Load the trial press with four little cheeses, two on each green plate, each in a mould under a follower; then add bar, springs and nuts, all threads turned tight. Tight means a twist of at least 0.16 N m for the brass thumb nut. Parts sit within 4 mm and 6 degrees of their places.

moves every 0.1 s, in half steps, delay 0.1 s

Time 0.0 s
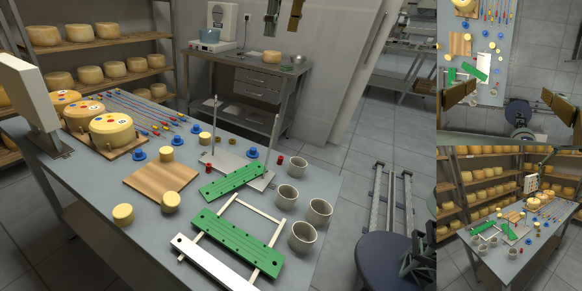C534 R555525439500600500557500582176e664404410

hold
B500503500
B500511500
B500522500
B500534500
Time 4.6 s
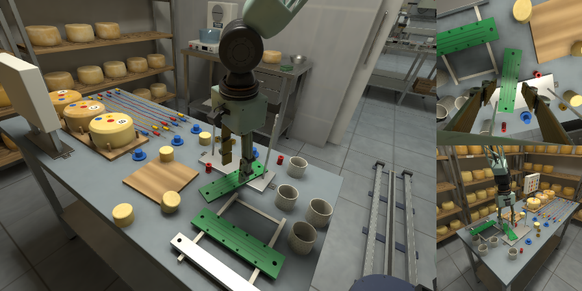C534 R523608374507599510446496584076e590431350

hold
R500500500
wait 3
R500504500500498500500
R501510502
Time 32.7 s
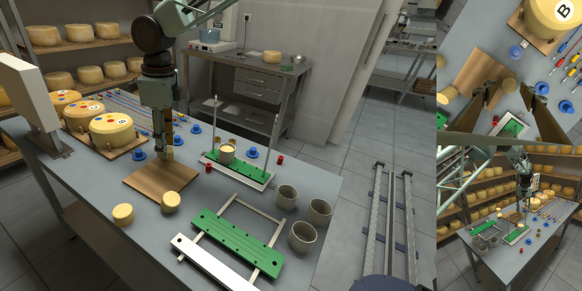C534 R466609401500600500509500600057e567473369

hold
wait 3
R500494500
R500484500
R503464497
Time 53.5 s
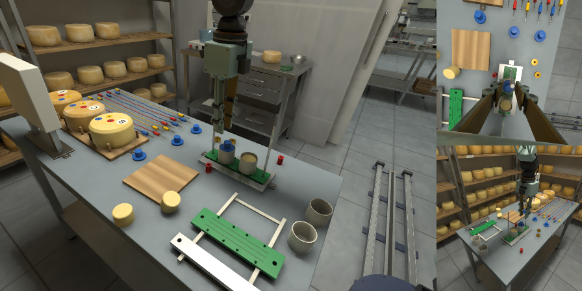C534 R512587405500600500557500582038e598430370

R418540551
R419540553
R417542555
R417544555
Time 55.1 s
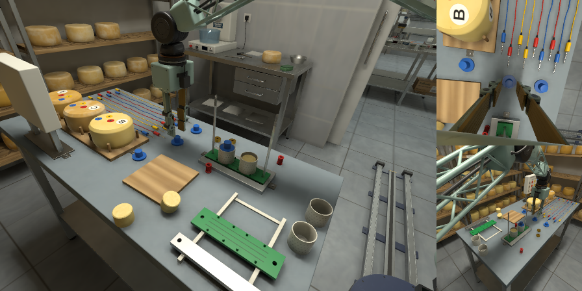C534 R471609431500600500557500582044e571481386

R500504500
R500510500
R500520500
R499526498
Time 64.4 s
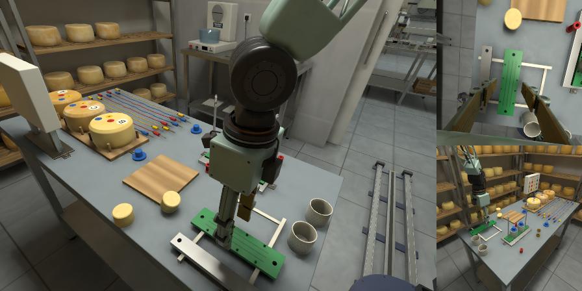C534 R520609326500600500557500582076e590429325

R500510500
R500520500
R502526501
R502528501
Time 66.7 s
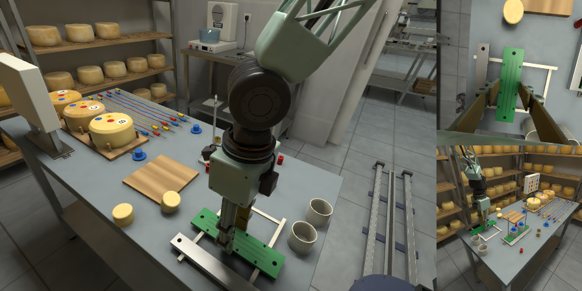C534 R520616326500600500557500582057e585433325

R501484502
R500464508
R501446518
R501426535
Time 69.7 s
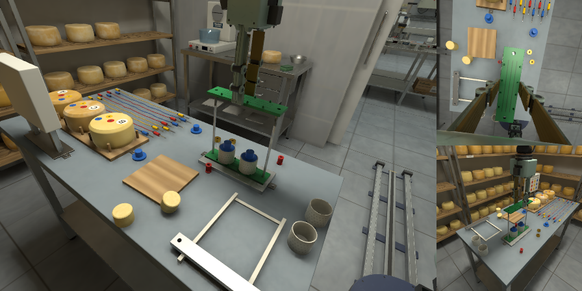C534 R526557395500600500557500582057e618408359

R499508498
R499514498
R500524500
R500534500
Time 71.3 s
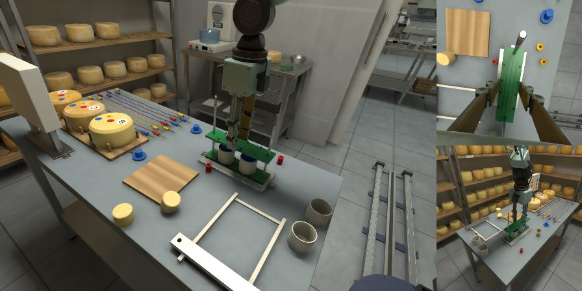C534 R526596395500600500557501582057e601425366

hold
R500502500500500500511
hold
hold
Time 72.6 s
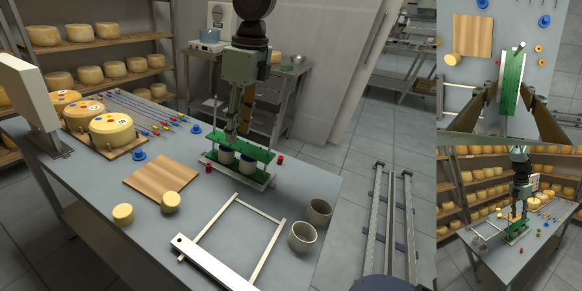C534 R523585393499600500557501582065e605420363

R430496448
R418514439
R410528433
R409530431
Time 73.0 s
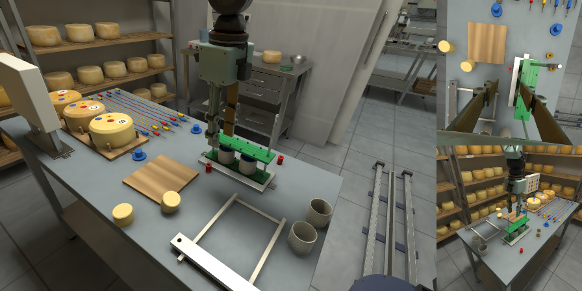C534 R507587381501600500557500582065e595428356

R410528433
R408528433
R408528433
R408530433
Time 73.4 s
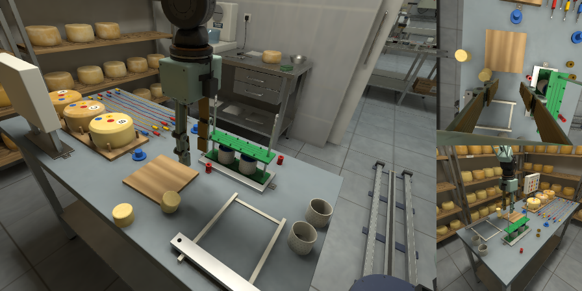C534 R491591368502600500557499582065e585437350

R410530433
R409528431
R407528431
R410530433
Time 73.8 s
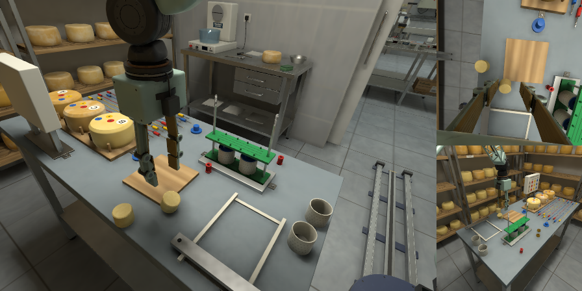C534 R472597354502600500557499582065e573451342

R413530438
R420530440
R438530454
R456526468
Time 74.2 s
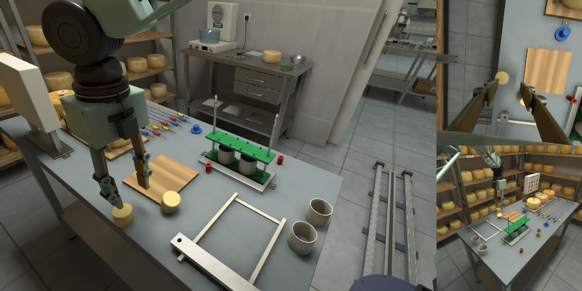C534 R455602341502600500557499582065e563469335

R476518486
R488512495
hold
hold
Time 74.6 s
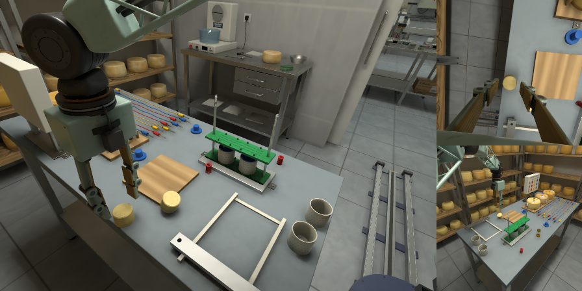C534 R451606338500600500557500582065e559476332

hold
hold
hold
R501504502
R501508502
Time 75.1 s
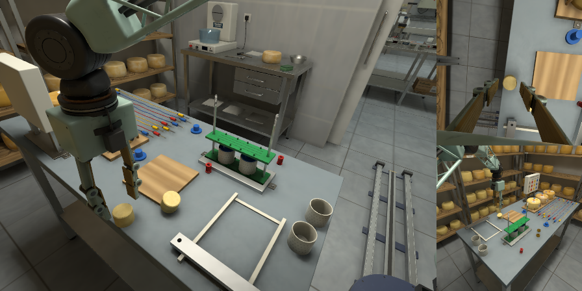C534 R451606338500600500557500582065e560476333

R501516502
R502522501
R502526501
R502524499
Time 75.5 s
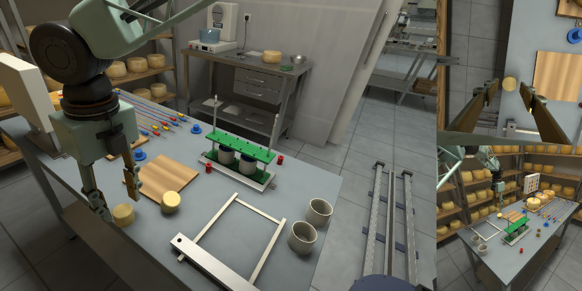C534 R451609339500600500557500582065e559477333

R500516500
R500508500
hold
R500502500502500499479
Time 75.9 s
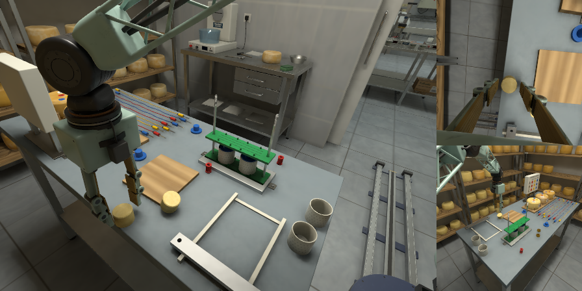C534 R451613339500600500557500582065e558479333

hold
hold
hold
hold
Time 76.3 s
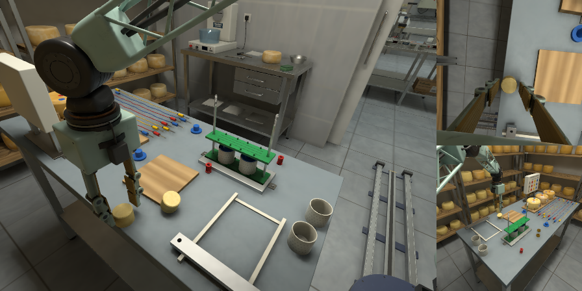C534 R451613339500600500557499582048e558479332

hold
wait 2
R500492500
R500482500
R502464499
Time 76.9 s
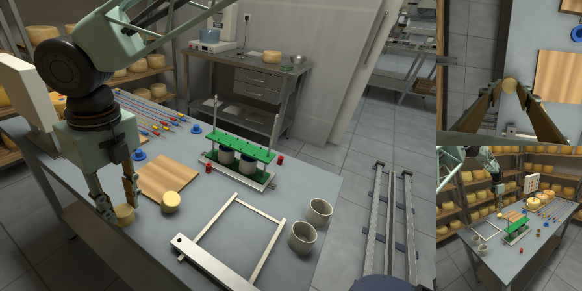C534 R451612339500600500557500582047e559478332

R508450498
R526444497
R548448494
R574462491
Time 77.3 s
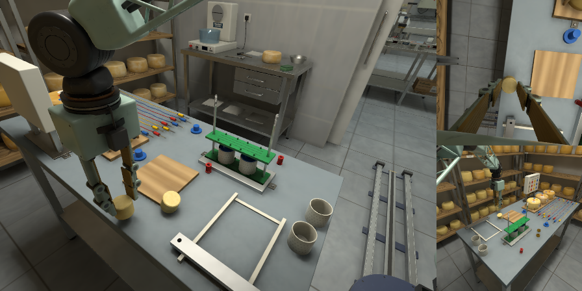C534 R455602338500600500557500582047e564467332

R592478488
R604488487
R610492485
R612492485
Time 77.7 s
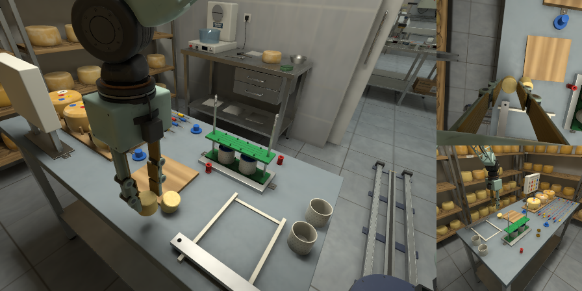C534 R474598336498600501557501582047e576446330

R610492485
R610494485
R610494487498500494500
R610494487
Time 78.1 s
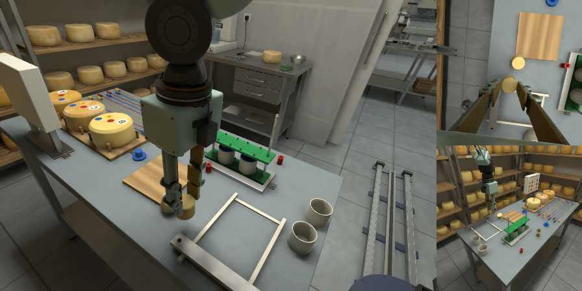C534 R497597333498600501557501582047e588431329

R610494487
R610494485
R608494486
R608494486
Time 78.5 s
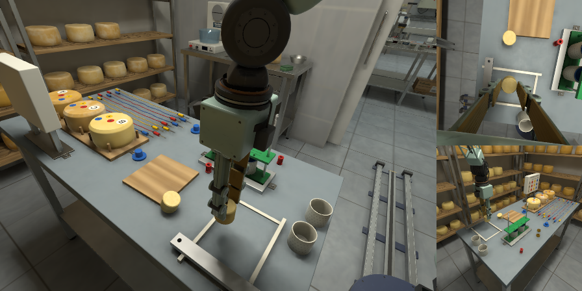C534 R520596331498600500557501582047e599419328

R610494485
R610494487
R609494488
R600498488
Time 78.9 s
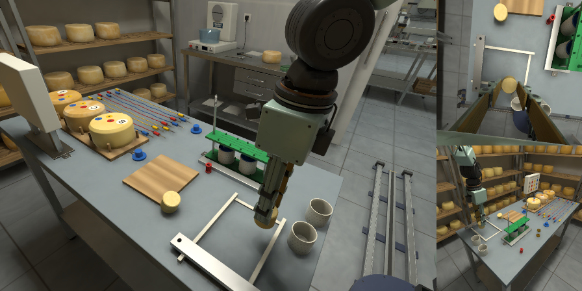C534 R543594328498600500557501582047e610410326

R590500487
R564506491
R540510496
R518512497
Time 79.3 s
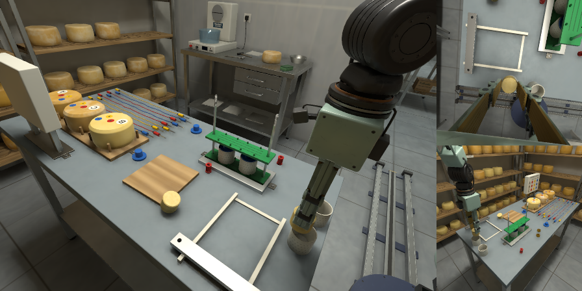C534 R560595326498600500557501582047e616405325

R506510498
hold
R498502501
hold
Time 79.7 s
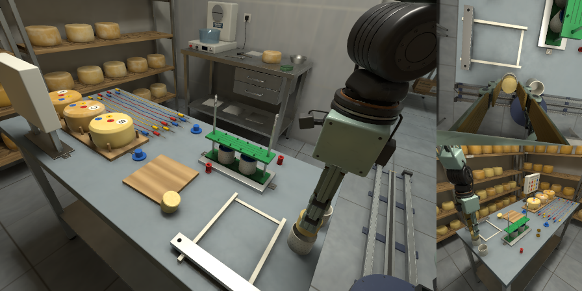C534 R562596326500600500557500582047e615406325

hold
hold
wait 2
R500502500
R500504500
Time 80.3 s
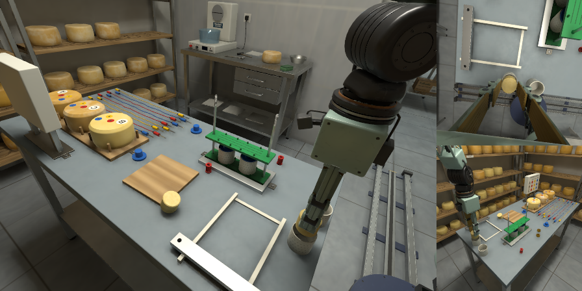C534 R561596326500600500557500582047e615406325

R502510501
R502516501
R500522500
R498524501
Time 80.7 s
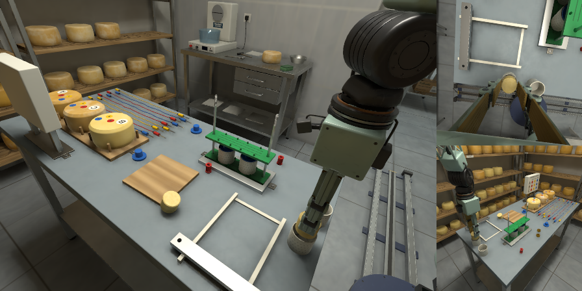C534 R562599326500600500557500582047e613408325

R500526500
R502526499
R500524500
R500518500
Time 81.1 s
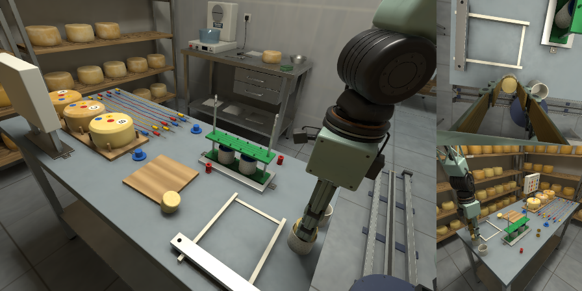C534 R562605326500600500557500582047e607412325

R500514500
R500508500
R500504500
R500500500500500500528
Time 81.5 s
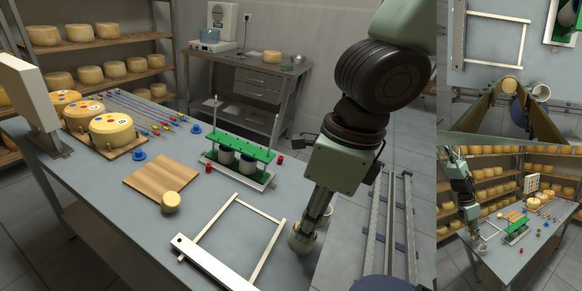C534 R562607326500600500557500582047e606413325

hold
hold
R500500500
hold
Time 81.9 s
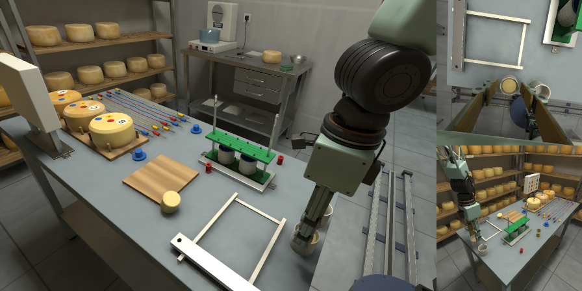C534 R562607326500600500557500582075e606413325

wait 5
R502502499
R504502499
R506508498
R506514498
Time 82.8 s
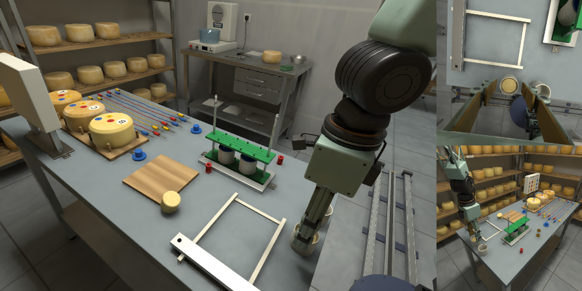C534 R562608326500600500557500582075e605414325

R503520497
R501520498
R500516500
R501510502
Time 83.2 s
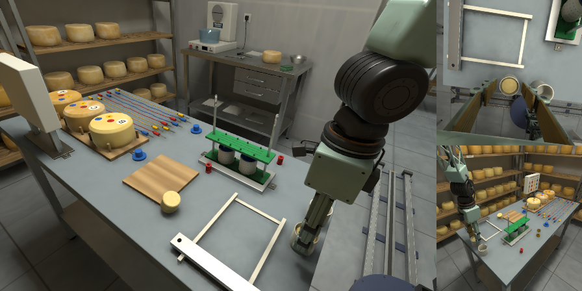C534 R563612325500600500557500582075e602416325

R500504500
hold
hold
R500500500501500502478
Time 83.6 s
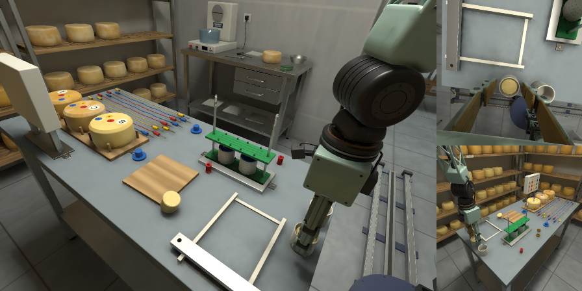C534 R563612325500600500557500582075e602417325

hold
R500500500500500500500
hold
hold
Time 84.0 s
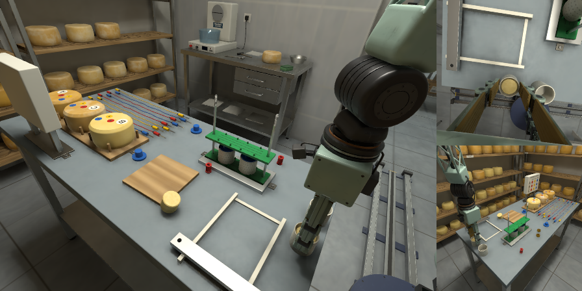C534 R563612325500600500557500582056e602416325

hold
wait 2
R500492500
R499484502
R492468510
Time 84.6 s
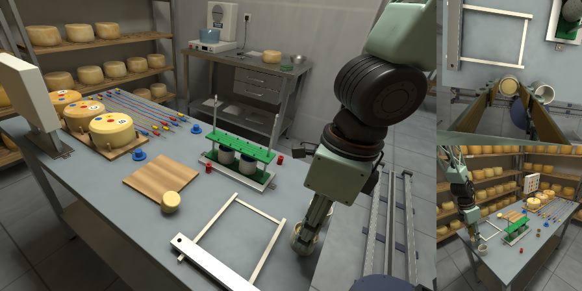C534 R563611325500600500557500582056e603415325

R480456520
R464444534
R449440549
R439438560
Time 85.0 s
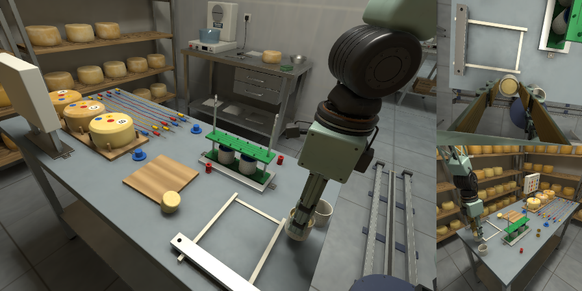C534 R557602330500600500557500582056e608411328

R432438565
R431438568
R431442568
R431442568
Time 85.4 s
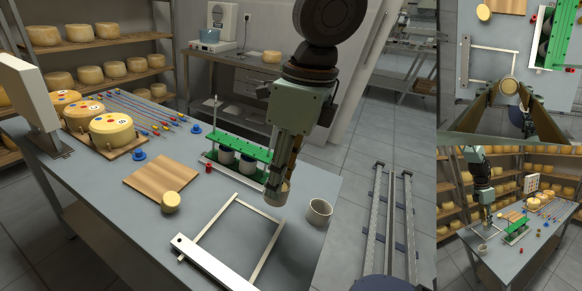C534 R543589344501600499557500582056e612409335

R435448573503500503500
R442460579
R451472589
R460484599
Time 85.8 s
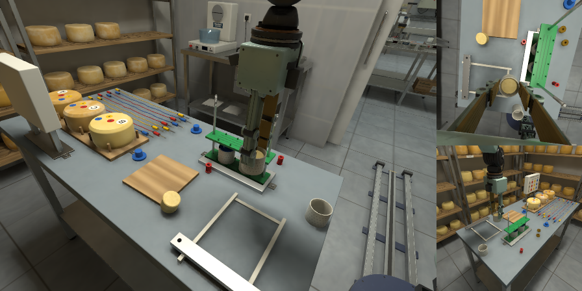C534 R530579359500600499557501582056e612410343

R468494606
R471500611
R473504610
R475504602
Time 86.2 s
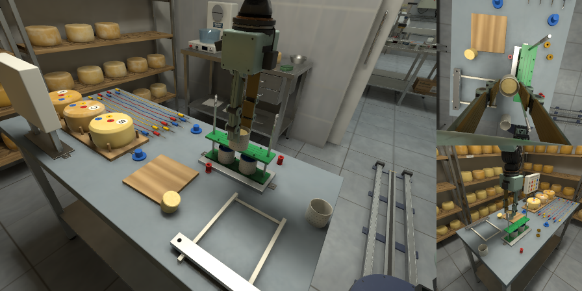C534 R523577385500600498557501582056e608416358

R478508591
R483510569
R489514544
R495512520
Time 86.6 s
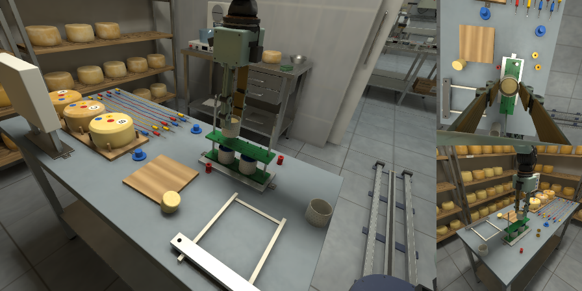C534 R519579400500600499557501582056e605421366

R499510504
hold
R499502498
hold
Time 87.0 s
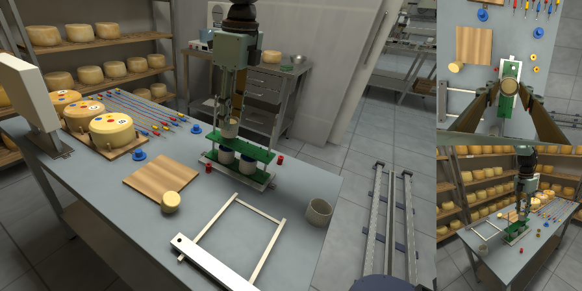C534 R519580400499600500557500582056e604422366

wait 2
R500502500
R500504500
R500512500
R500518500
